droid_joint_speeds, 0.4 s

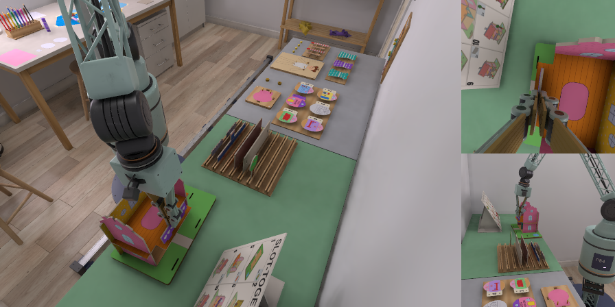R joints 101 32 116 12 28 33, -70 -696 142, 8 -11 -99, -57 81 -14, 3. Torso joints 72. Base. Camera -133 -1080 790, 37 57 -73, 85 -52 2

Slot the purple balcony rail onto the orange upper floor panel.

[-0.09, 0.06, -0.15, -0.38, 0.24, 0.42, 1.00, 0.000, 0.000, 0.000, 0.000]
